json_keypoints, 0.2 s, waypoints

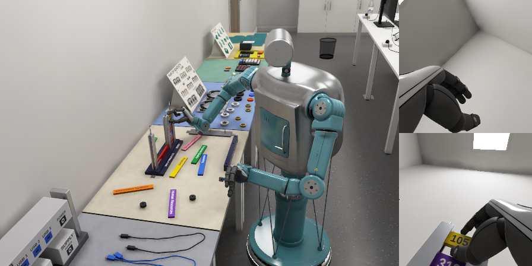R 430 -504 192, 100 -9 1, -1 1 100, 16, tips 16 25 125, 15 66 126, 7 45 62. L 542 236 221, 70 70 -17, -13 -12 -98, 32, tips 14 -23 125, 21 -70 125, 4 -70 125. Base. Camera 1105 1110 1005, -41 -78 -47, -87 49 -6
{"right": {"points": [310.9, -492.8, 190.7, 430.6, -503.8, 174.0, 430.2, -503.5, 210.1], "thumb": [16.2, 24.5, 124.5], "index": [15.1, 66.1, 126.0], "middle": [6.9, 45.2, 62.3]}, "left": {"points": [458.4, 152.0, 241.5, 538.4, 232.7, 195.0, 545.2, 238.7, 246.1], "thumb": [14.4, -23.3, 124.7], "index": [21.5, -69.9, 125.2], "middle": [4.5, -70.4, 124.9]}, "base": [0.0, 0.0, 0.000]}

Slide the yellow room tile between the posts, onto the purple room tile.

{"right": {"points": [308.4, -488.7, 190.9, 427.9, -501.5, 171.4, 427.5, -501.0, 212.7], "thumb": [16.2, 20.5, 124.5], "index": [15.1, 72.1, 126.0], "middle": [6.9, 44.2, 64.3]}, "left": {"points": [458.5, 151.9, 241.4, 538.5, 232.6, 195.2, 545.2, 238.6, 245.7], "thumb": [14.5, -23.2, 124.7], "index": [21.4, -69.9, 125.2], "middle": [4.5, -70.5, 124.9]}, "base": [0.0, -0.1, 0.000]}
